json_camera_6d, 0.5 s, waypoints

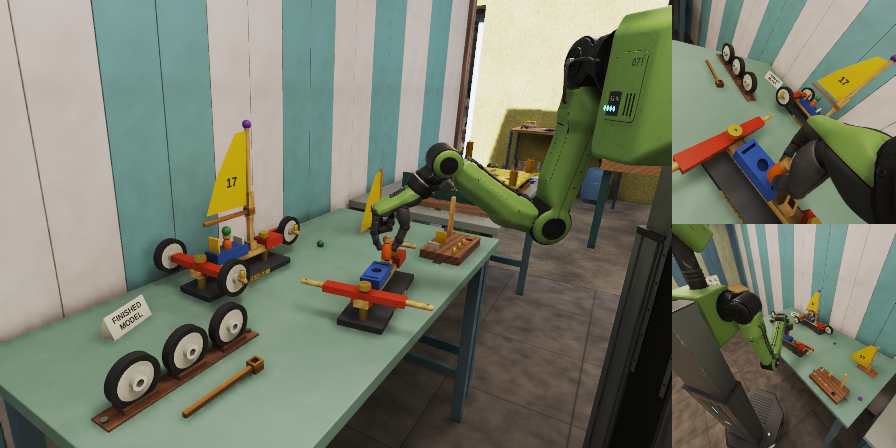R 114 48 990, -5 95 32, -100 -7 6, 8, tips 15 31 124, 16 62 125, 6 45 63, -10 43 56. Base. Camera 493, 3 -95 -31
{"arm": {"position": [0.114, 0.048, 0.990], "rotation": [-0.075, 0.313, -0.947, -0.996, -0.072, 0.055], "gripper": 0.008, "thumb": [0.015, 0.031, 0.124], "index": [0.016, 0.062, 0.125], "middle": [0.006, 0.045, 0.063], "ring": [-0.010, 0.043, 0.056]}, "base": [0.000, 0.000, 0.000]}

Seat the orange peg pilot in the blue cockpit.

{"arm": {"position": [0.093, 0.064, 0.979], "rotation": [-0.015, 0.317, -0.948, -0.997, -0.071, -0.008], "gripper": 0.000, "thumb": [0.016, 0.043, 0.120], "index": [0.017, 0.052, 0.122], "middle": [0.006, 0.045, 0.063], "ring": [-0.010, 0.042, 0.056]}, "base": [0.000, 0.000, 0.000]}
